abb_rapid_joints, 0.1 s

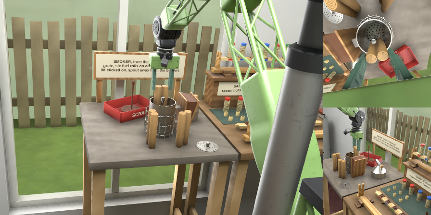R joints -7 36 92 0 53 7, 886 104 181, -1 0 -100, 0 100 0, 56. Torso joints 575. Base. Camera -446 497 681, 88 -27 -39, -25 -96 9
MoveAbsJ [-7.1,35.8,91.8,0.2,52.7,6.8], vmax, fine, tool0;
g_MoveTo 55.8;
Set_torso [574.7];
Set_base [0.0,0.0,0.0];

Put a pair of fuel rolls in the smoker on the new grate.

MoveAbsJ [-7.1,36.8,93.0,0.2,50.4,6.8], vmax, fine, tool0;
g_MoveTo 52.9;
Set_base [0.1,0.0,0.0];
